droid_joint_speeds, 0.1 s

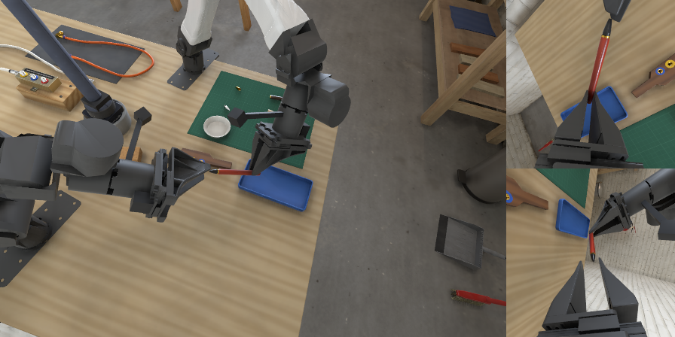R joints 36 -27 148 -5 94 82, 332 -62 145, 76 47 -45, 28 38 88, 28. L joints 24 26 89 48 59 79, 409 12 104, 4 -57 -82, -77 51 -39, 10. Camera 491 -244 585, -15 46 -87, 89 45 8

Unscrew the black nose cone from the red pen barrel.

[-0.01, 0.03, -0.07, 0.24, 0.04, 1.14, 0.63, 0.00, 0.00, 0.00, 0.00, 0.00, 0.00, 0.93]
